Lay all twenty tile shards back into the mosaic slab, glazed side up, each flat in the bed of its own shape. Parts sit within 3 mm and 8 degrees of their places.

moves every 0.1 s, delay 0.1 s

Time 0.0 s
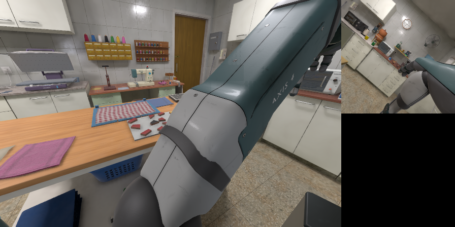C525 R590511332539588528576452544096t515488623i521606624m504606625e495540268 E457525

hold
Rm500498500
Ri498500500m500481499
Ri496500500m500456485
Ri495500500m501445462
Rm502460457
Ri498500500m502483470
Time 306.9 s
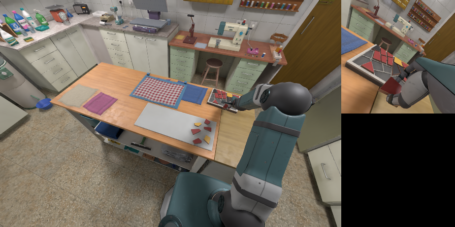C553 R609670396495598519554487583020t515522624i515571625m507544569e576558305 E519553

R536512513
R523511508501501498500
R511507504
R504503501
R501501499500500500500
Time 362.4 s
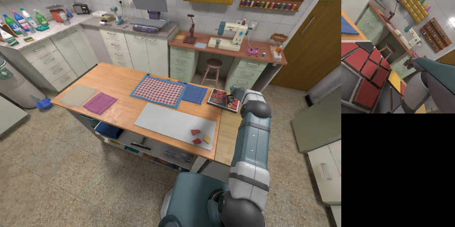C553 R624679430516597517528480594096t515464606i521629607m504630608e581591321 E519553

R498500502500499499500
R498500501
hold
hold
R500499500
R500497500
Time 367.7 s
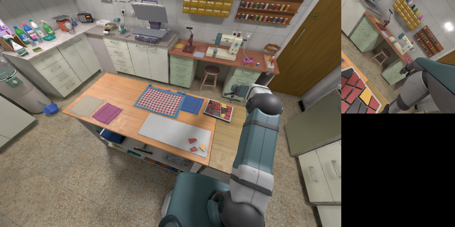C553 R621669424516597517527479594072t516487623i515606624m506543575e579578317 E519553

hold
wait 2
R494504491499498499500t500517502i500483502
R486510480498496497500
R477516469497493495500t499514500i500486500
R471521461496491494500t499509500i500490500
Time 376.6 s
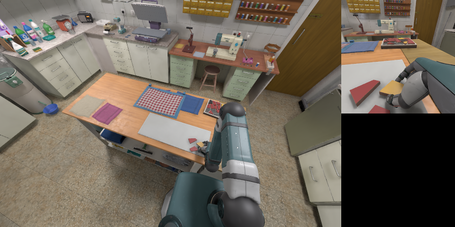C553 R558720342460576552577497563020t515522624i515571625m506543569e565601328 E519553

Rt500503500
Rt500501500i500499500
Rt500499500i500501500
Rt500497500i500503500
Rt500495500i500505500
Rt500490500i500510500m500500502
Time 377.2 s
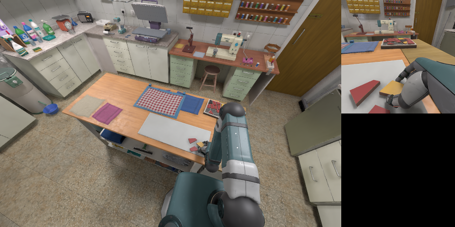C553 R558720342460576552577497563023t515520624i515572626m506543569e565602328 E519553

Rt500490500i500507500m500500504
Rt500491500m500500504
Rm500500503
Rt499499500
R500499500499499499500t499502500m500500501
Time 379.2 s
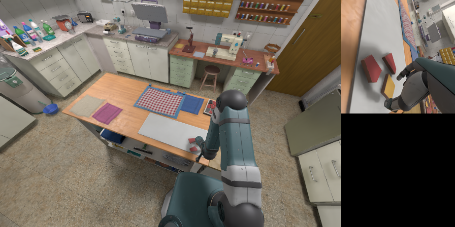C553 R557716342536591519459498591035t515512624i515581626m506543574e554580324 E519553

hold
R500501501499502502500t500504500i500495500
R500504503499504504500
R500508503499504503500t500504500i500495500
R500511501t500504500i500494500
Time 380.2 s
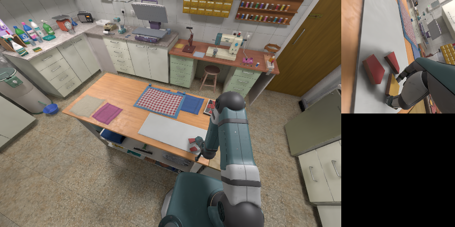C553 R557720343533593516463498593025t515517624i515572626m506543574e554583325 E519553

R502499501497510509500t501506499i501495499
R502499502496517513500m500500497
R503499502497521517500
R503499501498523517500t500504500m500501498
R503499500499522517500
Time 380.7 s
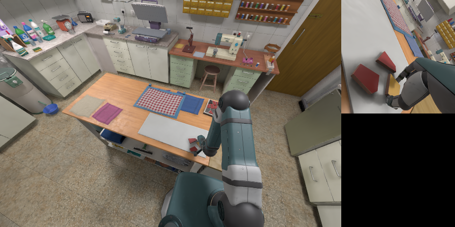C553 R557720343515599504491497600024t515519624i515571625m506543570e557581324 E519553

R503500500500519513500
R502499500501514510500
R501494500501507505500
R501488500
R500486500500500500500
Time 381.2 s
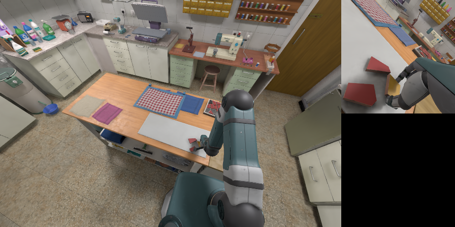C553 R557718343497600503517497599024t515518624i516571625m506544569e559579323 E519553

R500487499
hold
R500498500
hold
hold
R503492506
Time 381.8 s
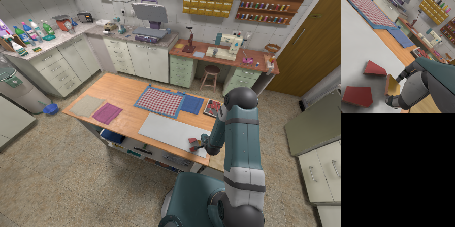C553 R557714342497600503517497599024t515518624i516571625m506544569e559574320 E519553

R508484514501501499500
R514481526502501499500
R520481538502501498500
R525485546502501497500
R527490551503501497500
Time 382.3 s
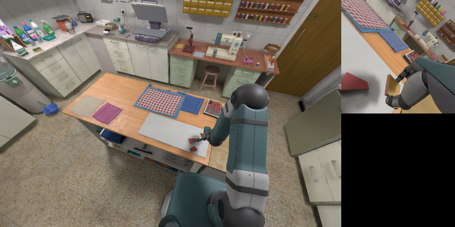C553 R563706354499600505518495598024t515518624i516571625m506544569e561567316 E519553

R528495552503501497500t501505499i500496499
R528497553503500496500
R529498553504500496500
R528500552504500496500
R528501552503500496500
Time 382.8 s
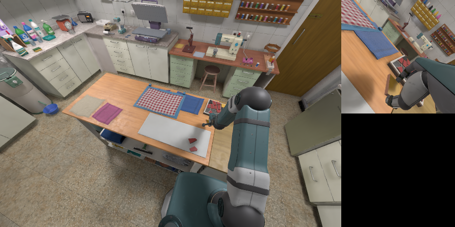C553 R579703385506599511519488598024t515519624i515571625m506544569e566572318 E519553

R528501552503500496500
R528504552504499496500
R527507550504499496500
R523511543503499496500
R519513535503499497500
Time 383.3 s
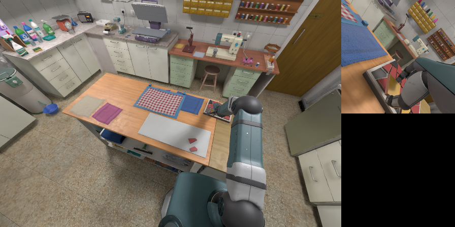C553 R594706413513598516516482597024t515519624i515571625m506544569e571587323 E519553

R513513524
R508512515502500499500
R504507507
hold
hold
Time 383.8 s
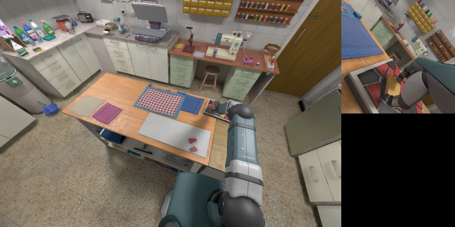C553 R600711423515597518516480597024t515519624i515571625m506544569e573602326 E519553

hold
R499508500500498498500
R499514500t500503500i500496500
R499511500500499499500i500497500
R499503500500499499500m500499501
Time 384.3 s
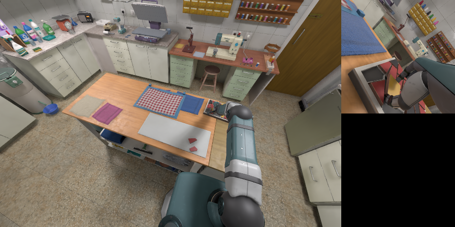C553 R599715423517597518514479597024t515518624i515571626m506544569e573605326 E519553

Rt500503500
Rm500500502
Rt500502500i500498500m500500501
Rt500501500i500499500m500501500
Rt500499500i500501500m500500499
Rt500497500i500503500
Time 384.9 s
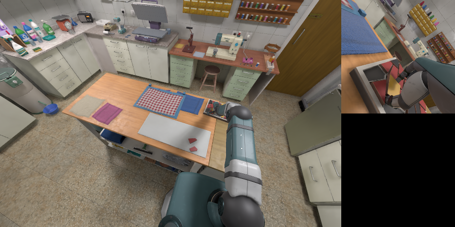C553 R599715423517597518513479597025t515518624i515572626m506544570e573605326 E519553

R501500500t500497500i500503500
Rt500499500i500504500m500500501
Rt500501500m500500503
Rm500500504
R500499500
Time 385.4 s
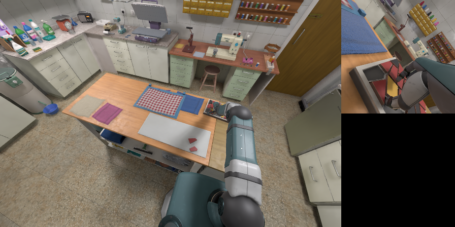C553 R599715423517597518513479597029t515516624i515576626m506543571e573605326 E519553

R500494500m500500502
R500488500
R500484500
R500484499
R500490500
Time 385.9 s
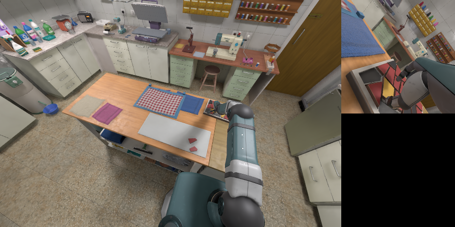C553 R599710423517597519513479597028t515517624i515577626m506543574e573601326 E519553

R500497500
hold
hold
R493498489499499500500t500501500i500499500
R485497477
R477496464498498500500
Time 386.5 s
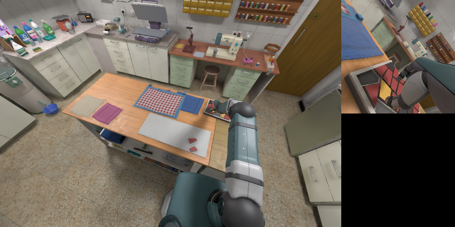C553 R598708421517597518512480597028t515517624i515577626m506543574e573597325 E519553

R470496454497496500500
R466497447496496500500
R464498444496495500500
R463499444496495500500
R463500443496494500500
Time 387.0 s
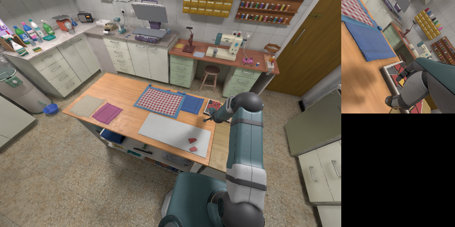C553 R582706396517597515505484599027t515517624i515576626m506543574e567580322 E519553

R463501443496494500500
R463501443496493500500
R462501444496492500500
R462502444496492500500
R462505444496491500500
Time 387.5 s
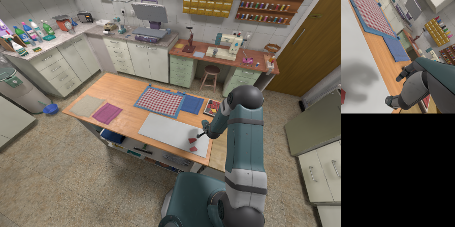C553 R563706365516598511493490599027t515517624i515576626m506543574e558569318 E519553

R464509445496490499500
R468514452496490499500
R472517460497492500500
R480517472498494500500
R488515483499496500500
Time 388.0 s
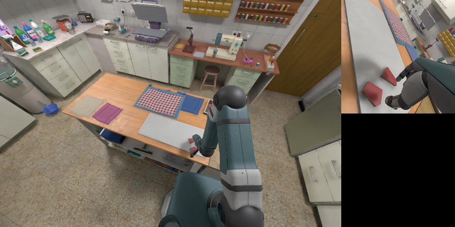C553 R545711338515598508477496597027t515517624i515576626m506543574e547573320 E519553

R494509492499498500500
hold
hold
R499500500
hold
hold
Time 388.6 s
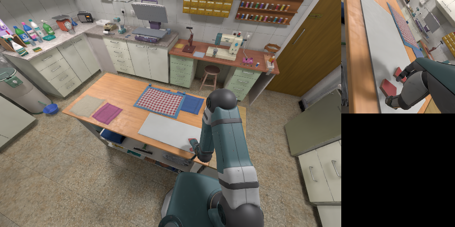C553 R542716333515599507473497596027t515517624i515576626m506543574e544578323 E519553

R500508500t500505500i500493500
R501514500
R501511501t500505500i500493500
Rt500504500i500493500
Rt500504500i500493500
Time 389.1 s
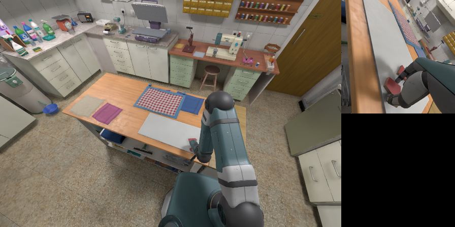C553 R542720333515599507473497596019t515522625i515569626m506543574e544582324 E519553

Rt500505500
Rt500504499i501495498
Ri501495498m500500497
hold
R500500500501499500500m500500497
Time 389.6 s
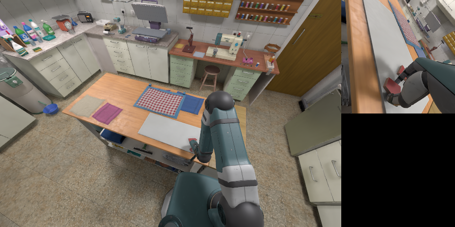C553 R542720334515599507473497596017t515523624i515566626m506544572e544582324 E519553

R500500501502495496500m500500497
R501501503503489492500
R502501504505485488500
R503501504507483486500
R502501503506485487500
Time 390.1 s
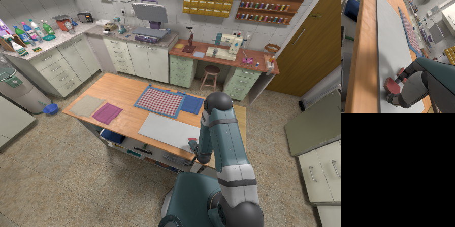C553 R543720335525596514459497591017t515523624i515565625m506544569e543584325 E519553

R501501503505489491500
R501501502503495495500
hold
hold
hold
Rt500502500i500498500
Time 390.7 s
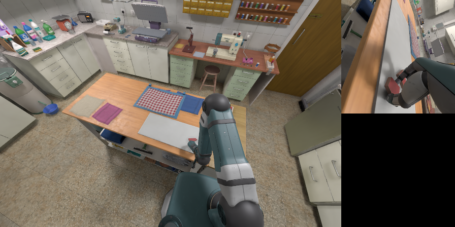C553 R544720337535590526444497583017t515523624i515565625m506544569e543587326 E519553

Rt501500500i500499500
Rt500498500i500502500
Rt500495500i500504500
Rt500489500i500513500m500500501
Rt501482500i500517500m500500502
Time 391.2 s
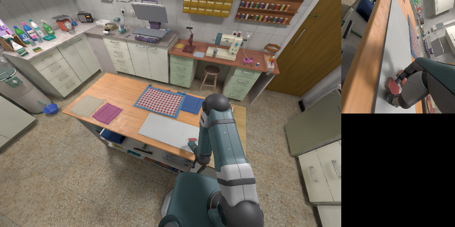C553 R544720337535590526444497583020t515521624i515568626m506544569e543587326 E519553

Rt501483499m500500504
Rt501487499m500500504
hold
Rt500504500
Rt500508501m500500501
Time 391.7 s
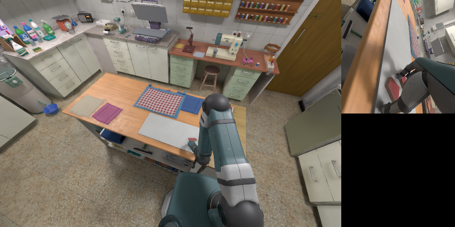C553 R544720336535590526444497583049t516500624i515584626m506543573e543587326 E519553

Rt500508501
Rt500506501
hold
Rt500504500
hold
hold
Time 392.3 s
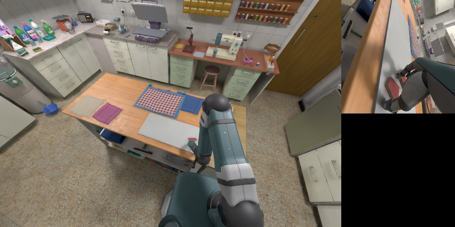C553 R544720337535590526444497583039t515510625i515585626m506543574e543586326 E519553

Rt501501499
R500495500499502502500
R500486501497507506500
R501484502494516513500t500498500
R503491502491528522500
R504497502491536527500
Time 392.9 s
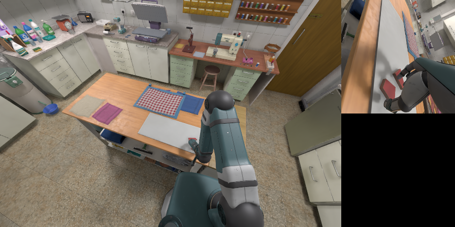C553 R544716337528594518455496589038t516511624i515585626m506543574e544580323 E519553

R504500501494538528500
R504501500499539529500
R504501498504539529500
R504502496508537529500
R504503495512533528500
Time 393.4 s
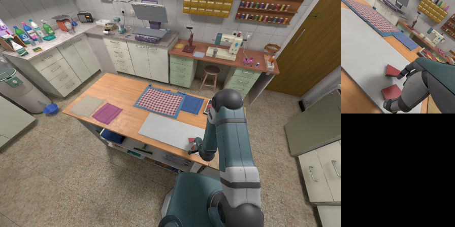C553 R544715337486599506519497598039t515510624i515585626m506543574e550579323 E519553

R504503496514527525500
R502503496512519519500
R501502497508510511500
R501501499504504504500
hold
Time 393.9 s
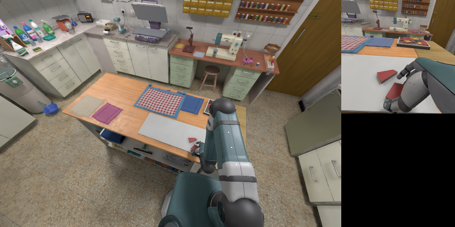C553 R544716335455580540565498576039t515510624i515585626m506543574e553596328 E519553

hold
R500501502498498498500t500505501i500496500
R501503503496496495500
R501507503497496496500t500505500i500496500
R501511501498498498500i500496500
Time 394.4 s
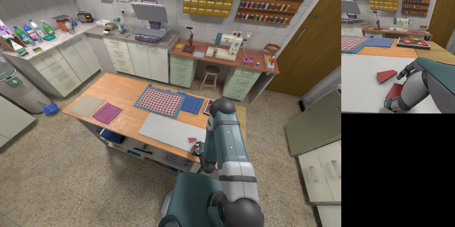C553 R544717336456582538563498577035t515513625i515582626m506543574e553596328 E519553

R500509500t500503500i500495500
Rt500503500i500495500
Rt500504500i500494500
R501500500500499499500t499500500i500498500
R500499501497496495500t499503499i500496499m500500498
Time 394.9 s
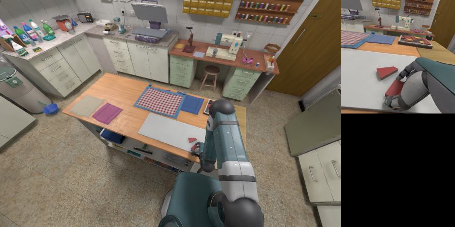C553 R544720336457583536562498579029t516516625i515577626m506543574e553598329 E519553

R499499502494491491500m500500497
R498499502492486486500t499506499i500495499m500500497
R498498502490481483500m500500497
R497498502491478481500t499505500m500500497
R497499501493476481500
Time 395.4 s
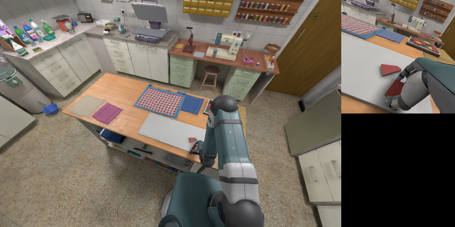C553 R544720337469593518544498590028t516517624i515575625m506543571e552588327 E519553

R497499500495475481500
R497499500497475482500
R497500499499476483500
R497500499500477484500
R498500499501481487500
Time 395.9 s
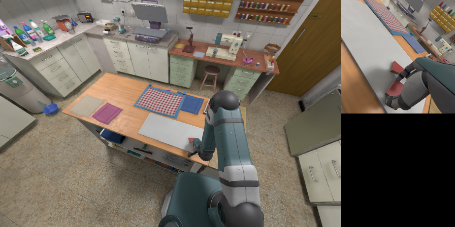C553 R544720336499600502499498600028t515517624i515575625m506543569e548581324 E519553

R498499499502487491500
R499494499501493495500
R500488499
R500486500
R500488500500500500500
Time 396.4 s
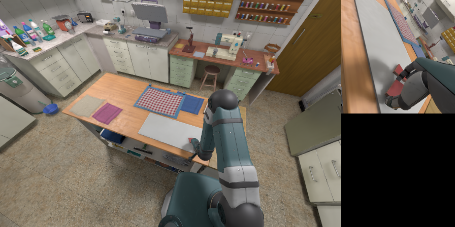C553 R544717336514599505477498597028t515517624i515575625m506543569e546578323 E519553

R500492500
hold
hold
hold
R503492508500502501500
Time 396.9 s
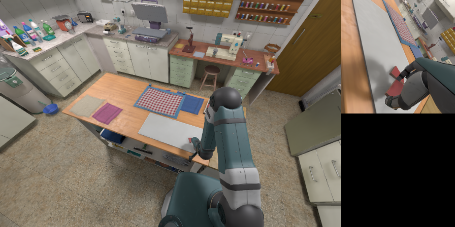C553 R544714336514599505477498597028t515517624i515575625m506543569e546575321 E519553

R508484517500504501500
R514481530501507502500
R520482543501510503500
R524486552501511504500
R526490556502511504500
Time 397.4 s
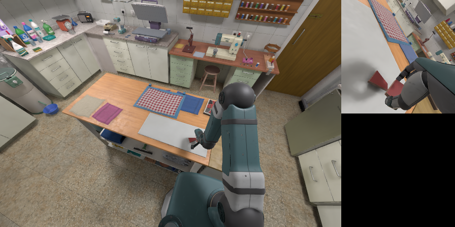C553 R550706351510599505489496599028t515517624i515575625m506543569e551567317 E519553

R528494558502511504500
R528497558502511504500
R528499558503510504500
R528500558503509504500
R527501557503509504500
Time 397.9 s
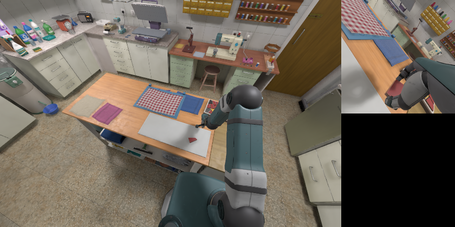C553 R565704383504600507510493599028t515517624i515575625m506543569e559570318 E519553

R527501557503509504500
R527504557504508504500
R527508556504507503500
R524511549503506503500
R519513540503505503500
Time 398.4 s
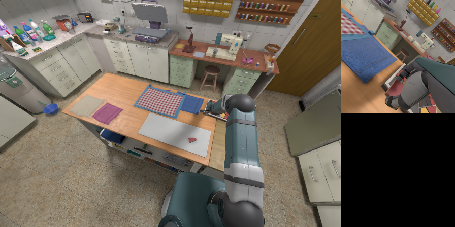C553 R577705411498599511524490597028t515517624i515575625m506543569e565586324 E519553

R513514528503504502500
R509514517
R504509508502501500500
R501503502
hold
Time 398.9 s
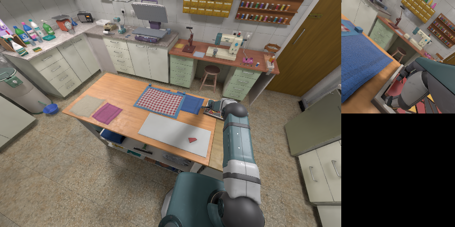C553 R584712425496599514531488594028t515517624i515575625m506543569e567602327 E519553

hold
R500505500
R499509500500499499500t500504500i500496500
R499507500t500503500i500497500
Rm500500501
